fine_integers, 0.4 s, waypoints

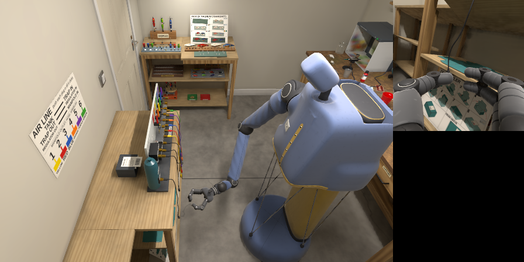R 684 21 527, 86 51 6, 49 -84 24, 20, tips 0 -22 158, 15 20 160, -15 21 160. Base. Camera 657 935 2076, -1 -73 -69, -100 1 0
68431,2068,52738,-18661,-7736,-21212,2024,0,-2211,15842,1517,2042,15952,-1517,2084,15982,0,0,0

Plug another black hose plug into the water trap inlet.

70828,2935,46228,-21974,-956,-21960,2031,0,-2236,15855,1517,2043,15960,-1517,2129,15962,-2,-1,3
